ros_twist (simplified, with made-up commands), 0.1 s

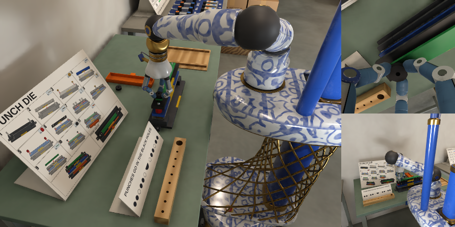R 422 120 954, 0 -1 -100, -90 -44 0, 20, tips 0 -19 145, 19 6 145, -8 12 142. Base. Camera 234 854 1530, 15 -73 -66, -98 -20 0

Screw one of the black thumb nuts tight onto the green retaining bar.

twist: {linear: {x: 0.000, y: 0.000, z: 0.000}, angular: {x: 0.00, y: 0.00, z: 0.00}}
gripper: {position: 0.016}
thumb: {thumb_x: 0.000, thumb_y: 0.000, thumb_z: 0.000}
index: {index_x: 0.000, index_y: 0.000, index_z: 0.000}
middle: {middle_x: -0.010, middle_y: -0.010, middle_z: -0.010}
cmd_vel: {linear: {x: 0.000, y: 0.000}, angular: {z: 0.00}}
